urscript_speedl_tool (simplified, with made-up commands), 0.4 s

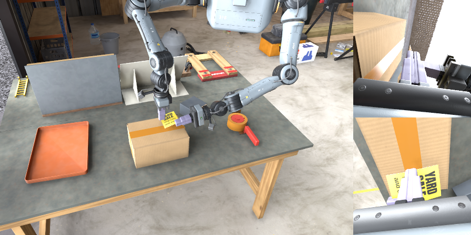R -61 789 1011, 0 100 0, -31 0 95, 0. L 14 797 981, -94 17 -31, -16 -99 -5, 0. Base. Camera 999, 1 62 79, 100 -1 0

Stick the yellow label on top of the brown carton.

right: speedl(in_tool([-0.062, 0.001, 0.067, 0.02, 0.00, 0.00]), a=5)
right: rq_move(251)
left: speedl(in_tool([0.007, -0.105, 0.027, 0.00, -0.01, 0.00]), a=5)
left: rq_move(255)
set_base([0.000, 0.000, 0.000])
